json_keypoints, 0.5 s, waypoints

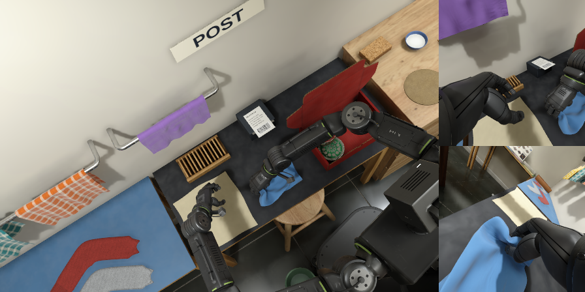R 494 180 11, 0 3 -100, 17 98 3, 2, tips 15 38 101, 18 53 105, 4 51 105, -11 48 103, -24 49 92. L 538 315 204, -13 -44 -89, -94 33 -2, 36, tips 13 -15 105, 18 -63 106, 3 -64 105, -11 -64 102, -23 -66 92. Base. Camera 138 340 1502, 38 -10 -92, -67 -72 -19
{"right": {"points": [493.9, 176.8, 131.2, 492.3, 169.7, 10.9, 496.0, 191.0, 11.6], "thumb": [14.6, 37.8, 101.3], "index": [17.6, 52.8, 104.8], "middle": [3.6, 51.2, 104.6], "ring": [-10.7, 47.5, 102.5], "little": [-23.5, 48.7, 91.8]}, "left": {"points": [553.6, 367.7, 310.8, 511.3, 324.5, 203.3, 564.2, 305.8, 204.7], "thumb": [12.6, -14.8, 104.5], "index": [17.6, -63.3, 105.5], "middle": [3.3, -63.7, 105.3], "ring": [-10.5, -64.1, 102.3], "little": [-23.2, -65.8, 92.0]}, "base": [0.0, 0.0, 0.000]}

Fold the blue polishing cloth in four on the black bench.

{"right": {"points": [493.7, 176.6, 126.4, 492.2, 169.4, 6.2, 495.7, 189.1, 6.6], "thumb": [15.3, 49.2, 96.1], "index": [17.1, 40.8, 100.8], "middle": [3.9, 47.0, 103.0], "ring": [-10.0, 47.8, 102.3], "little": [-23.4, 49.1, 91.8]}, "left": {"points": [556.6, 367.7, 319.8, 506.3, 312.9, 221.6, 558.9, 293.6, 221.4], "thumb": [12.3, -14.3, 104.5], "index": [17.7, -63.2, 105.5], "middle": [3.3, -64.4, 105.3], "ring": [-10.5, -64.5, 102.3], "little": [-23.1, -65.9, 92.0]}}
